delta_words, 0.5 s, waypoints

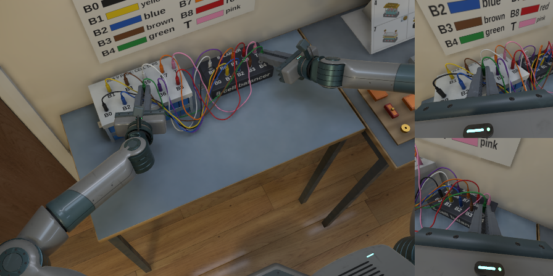R 154 1007 792, -60 50 63, 72 0 69, 9. L -205 949 628, -6 34 94, 100 0 6, 9. Base. Camera 1101, -2 89 45, 100 3 0

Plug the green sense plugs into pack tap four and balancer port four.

R right 1 down 6 close 9 L left 11 down 6 near 5 tipaway 0 close 9 B500500500
